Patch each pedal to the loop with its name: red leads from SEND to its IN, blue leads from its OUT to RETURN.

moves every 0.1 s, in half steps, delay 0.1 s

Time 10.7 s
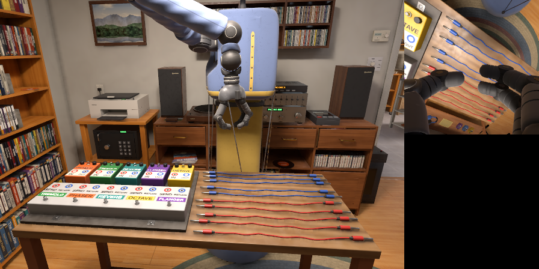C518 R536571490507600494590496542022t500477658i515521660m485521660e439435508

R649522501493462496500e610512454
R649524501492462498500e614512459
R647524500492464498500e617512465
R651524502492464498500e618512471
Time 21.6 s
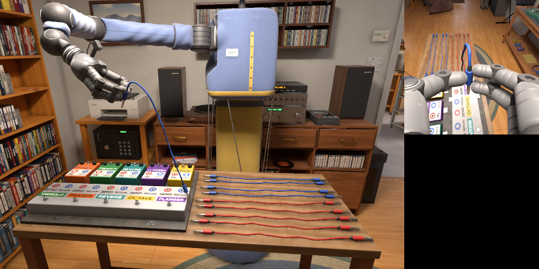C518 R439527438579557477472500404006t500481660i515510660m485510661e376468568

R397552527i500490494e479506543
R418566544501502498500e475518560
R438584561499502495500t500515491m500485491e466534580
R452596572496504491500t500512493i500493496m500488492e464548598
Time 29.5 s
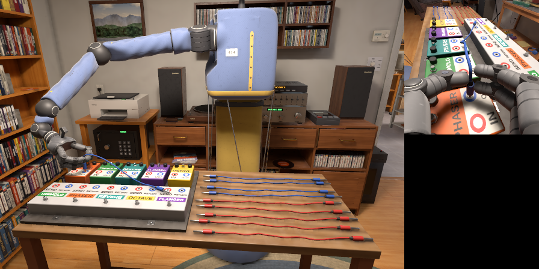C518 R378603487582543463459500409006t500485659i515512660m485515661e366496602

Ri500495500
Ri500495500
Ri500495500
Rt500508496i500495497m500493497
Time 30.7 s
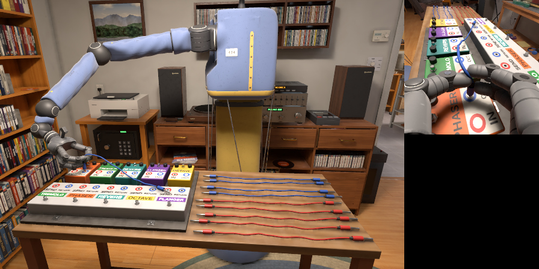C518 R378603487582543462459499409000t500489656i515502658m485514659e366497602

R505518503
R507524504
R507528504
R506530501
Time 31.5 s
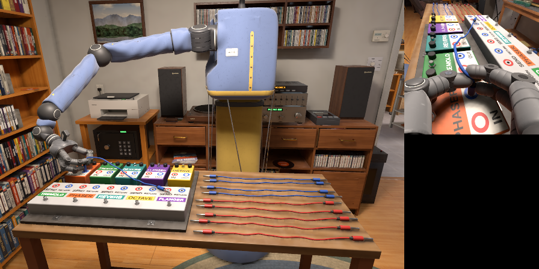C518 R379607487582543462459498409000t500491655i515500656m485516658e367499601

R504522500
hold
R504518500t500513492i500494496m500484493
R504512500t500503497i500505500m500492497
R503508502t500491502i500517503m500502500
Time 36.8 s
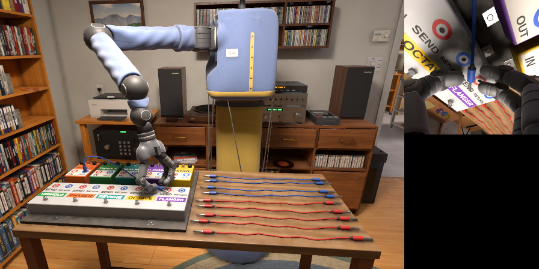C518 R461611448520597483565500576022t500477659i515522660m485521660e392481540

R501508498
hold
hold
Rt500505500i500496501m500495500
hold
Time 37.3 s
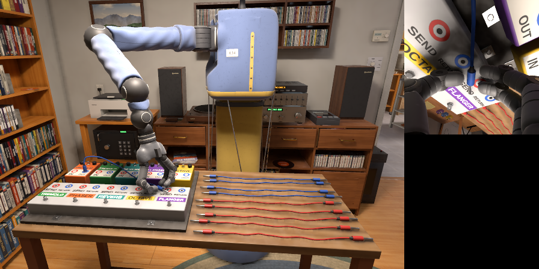C518 R461613448520597483565500576022t500477659i515521659m485521660e392482539

Rm500495500
Rt500504500i500497502m500495500
Ri500497502m500495500
Rt500504500i500497502m500495500
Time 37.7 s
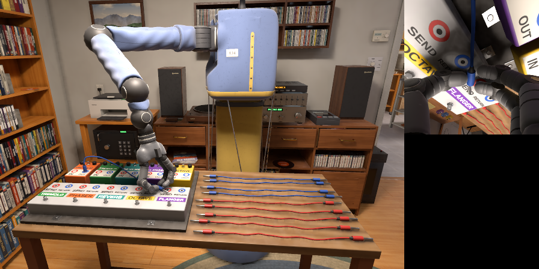C518 R461614448520597483565500576012t500482659i515517659m485516660e392482539

Rt500504500i500496501m500495500
Rt500499500i500496501m500500499
Rt500504497i500497499m500495497
Rt500510493i500494497m500491494
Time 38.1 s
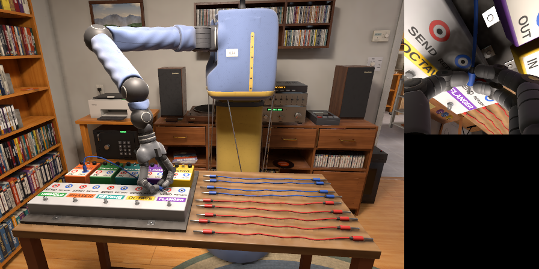C518 R461613448520597483565500576007t500484660i515513659m485513661e392482539

Rt500515490i500491495m500488493
hold
R500496496t500515490i500490495m500486492
R500480496500502500500
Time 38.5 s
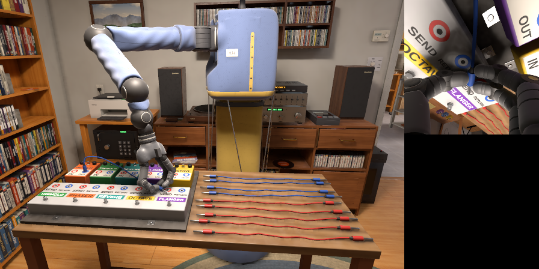C518 R461613448520597483565500576006t500484659i515513659m485513660e392482539

R499464497501508498500t500514492i500491496m500487494
R498460499504518493500t500511493i500494497m500490495
R496460500507534485500e464484548
R494456499510548480500
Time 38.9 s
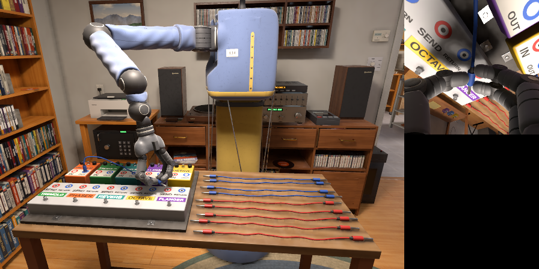C518 R460606448522596482573496569006t500484659i515513659m485513661e390479542

R491452499512556477500t500512493i500493496m500489494
R491452499514560473500t500513491i500492495m500488493
R489450498517562473500t500514491i500490495m500487493
R491450499518562471500t500515490m500486492e459500568
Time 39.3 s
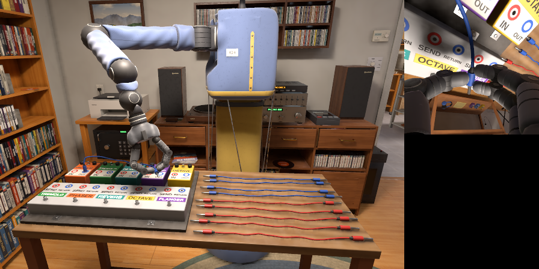C518 R458594448531593479592477531006t500484659i515513659m485513661e385479550

R488454500519562472500
R482458499522560471500
R474470501523560470500
R464480502524558468500
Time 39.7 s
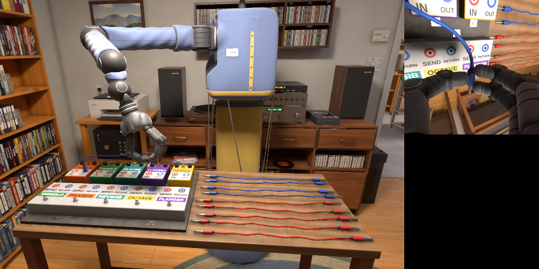C518 R455584449540589476588456484006t500484659i515512659m485513661e379480560

R454490503526556469500
R448496501529556468500e470512566
R447500503531556468500e472514565
R447500503530556469500e472516565
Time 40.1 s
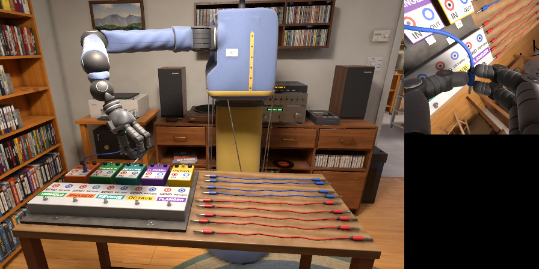C518 R445581450550583474560445441006t500484659i515512659m485513661e375483570

R447500503531554468500e474514562
R444500504534552467500
R444502504536550468500
R444502504536550468500
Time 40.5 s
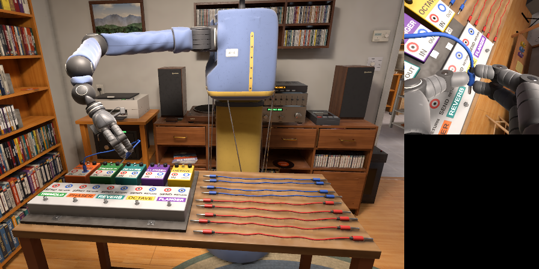C518 R433580452559576472518454413006t500484659i515512659m485513661e372487578

R445500502537550466500
R446502505540548465500
R444506504538544464500
R440518503534538460500
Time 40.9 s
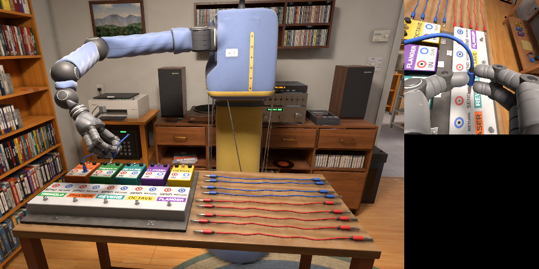C518 R421580453566568469475481405006t500484659i515512659m485513661e370491584

R441532502520526459500e494524529
R443544501500512458500e496532526
R447550503485502458500e502550520
R450558505482500461500e508566514
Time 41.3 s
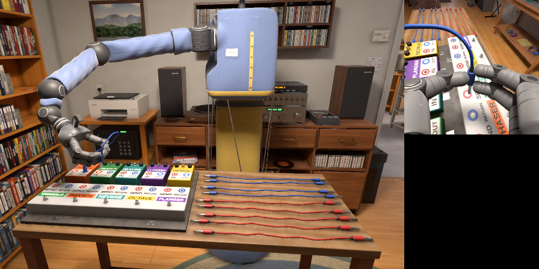C518 R408586454580548464459501409006t500484659i515512660m485513661e370496586

R458560503483502466500e511572509
R472560504488502477500
R487554502493500489500
R499536497496500495500
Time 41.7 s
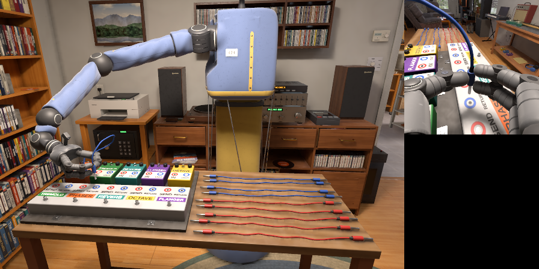C518 R400597456588527461459501409006t500484659i515512660m485513661e373510584

R504518498t500513492i500492495m500488493
R504506498t500511493i500494496m500489494
hold
hold
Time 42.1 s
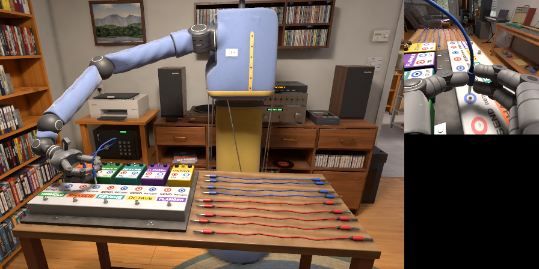C518 R400600456588526461459500409006t500484659i515513659m485513661e374514583

hold
R501510494499502502500
R501516494498502503500
R500516496500500504500
R500514496
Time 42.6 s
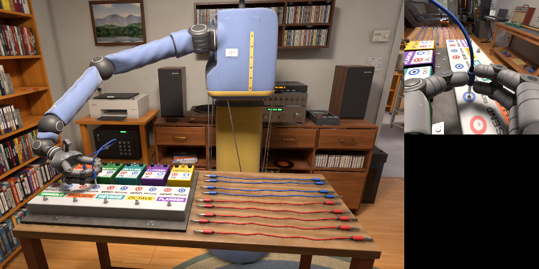C518 R400601455588526460458499409006t500484659i515513659m485513661e374515583

R502514497
R503516499
R503518499
R501522498
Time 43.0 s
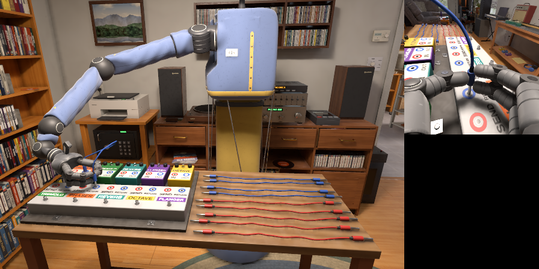C518 R400604455587527460459499409006t500484659i515513659m485513661e375515582

R502524497
R502522497
Rt500512493i500492496m500488494
Rt500514491i500491495m500487493
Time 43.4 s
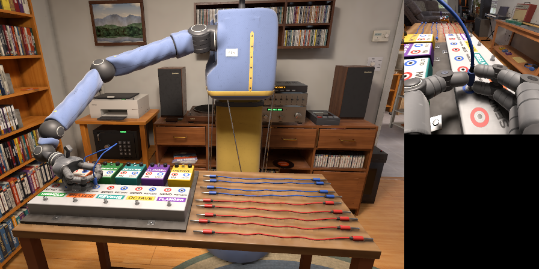C518 R400608455587527460459499409006t500484659i515513659m485513661e376518580

Rt500515490i500490494m500486492
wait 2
R504506498
hold
Rt500513492i500491495m500488493
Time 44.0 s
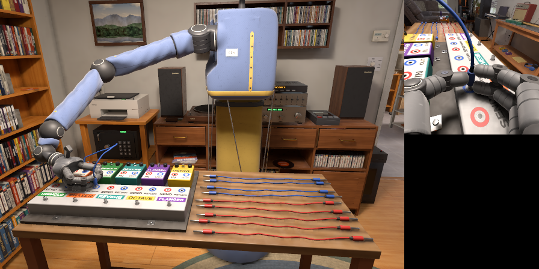C518 R400608455587527460459499409006t500484659i515513659m485513661e376518580

Rt500506497i500496498m500495498
R502504497t500499500i500501500m500501500
R502502497t500498500i500502500m500502500
R504498498t500497500i500504500m500504500
R505486496507500511500t500496500i500505500m500505500
R509474494515502525500t500495500m500506500e478440517
R511474493513502524500t500497499i500503500e481450519
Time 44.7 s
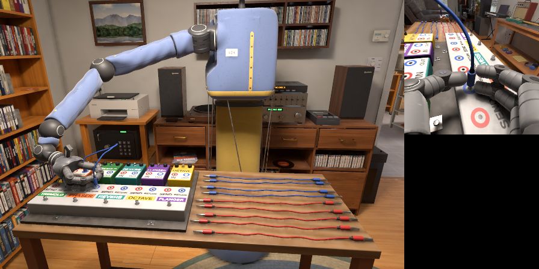C518 R400607455586531460459499409013t500481659i515516659m485516661e375515580

R514488497508500514500t500499499m500502499e489478514
R511498497
Rt500501500i500501501
R502502497
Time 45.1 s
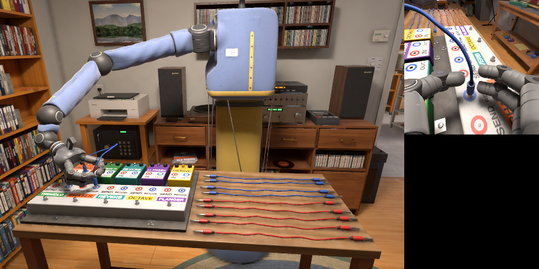C518 R402603454582543462458500409018t500478658i515519659m485520660e373509582

hold
Rt500501500i500499500m500499500
Rt500505500i500495500m500495500
hold
Rt500504500i500495500m500495500
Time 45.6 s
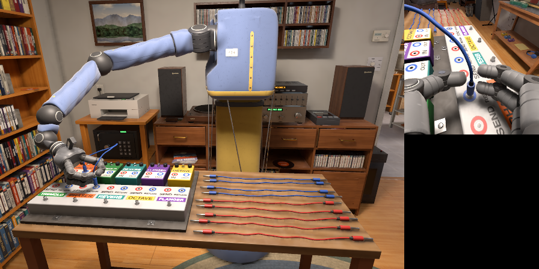C518 R402603454582543462458500409013t500482659i515517660m485517660e373509582

Rt500503500i500495500m500495500
Rt500503500i500495500m500495500
Rt500504500i500495500m500501500
Rt500499500i500495500
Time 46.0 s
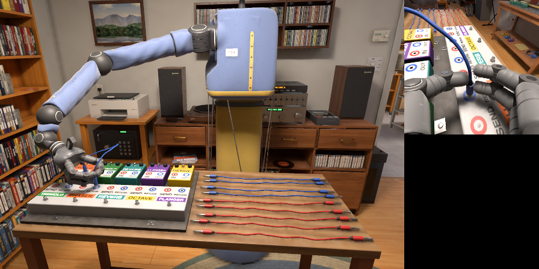C518 R402603454582543462458500409005t500485659i515511660m485514661e373509582

Ri500495499m500500499
Ri500495499
Rt500501499i500500499
Rt500509495i500495497m500493497
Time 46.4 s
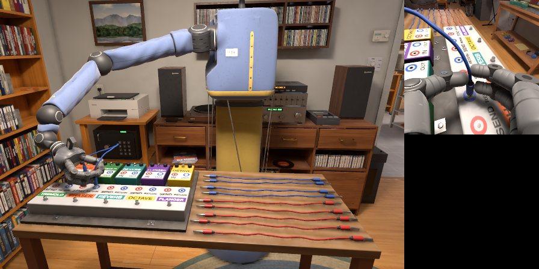C518 R402603454582543462458500409004t500484659i515506660m485515660e373509582

Rt500517490i500489493m500487493
Rt500520487i500485490m500484490
Ri500487492m500483491
Rt500517489
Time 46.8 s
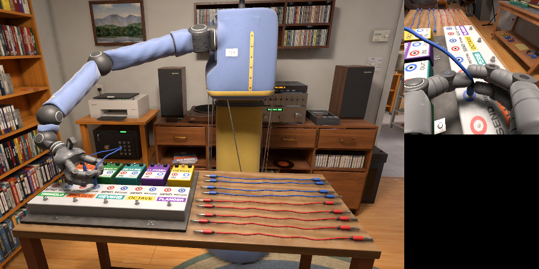C518 R402603454582543462458500409000t500489656i515501656m485514659e373509582

R501504498
R501506498m500482491
R503508499
R502512501
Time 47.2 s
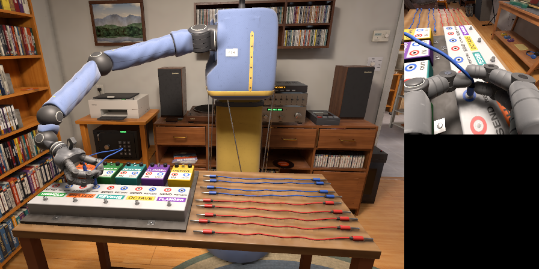C518 R402603454582543462458500409000t500490656i515500656m485514659e373509582

R503520502
R505526503
R505532503
R505536503
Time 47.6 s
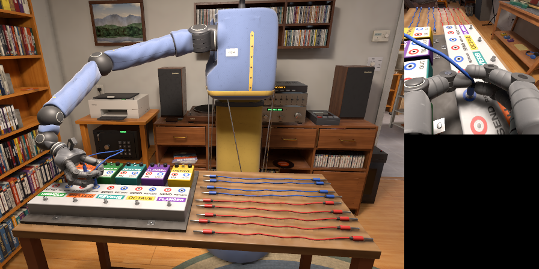C518 R403604454582543461458499409000t500490656i515499656m485515659e374509582

R507538500
R504526500
R504524500
hold
